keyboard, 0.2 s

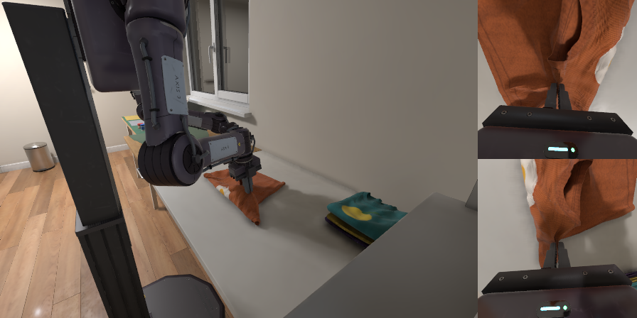R 33 422 706, 15 98 9, 82 -17 55, 4. L -30 453 899, 6 100 4, -83 7 -55, 4. Base. Camera 1305, 0 39 92, 100 1 0

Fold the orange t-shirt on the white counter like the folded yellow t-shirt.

L> a5 r15 s3 i1 l1
